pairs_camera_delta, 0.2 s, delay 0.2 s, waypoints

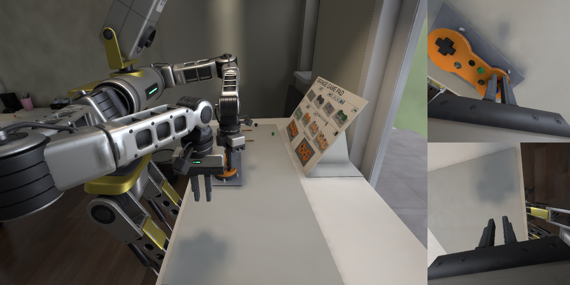R -26 127 548, 7 90 43, -99 2 11, 17. L 61 74 793, 6 90 43, 42 36 -83, 10. Base. Camera 470, -7 -90 -43

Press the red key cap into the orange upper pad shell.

R: position x=+1 y=+0 z=+0 rotation rx=+0.2 ry=+0.6 rz=+0.1 | L: position x=+0 y=+4 z=+2 grip=-10 | base forward=+0 left=+0 turn_left=+0.0
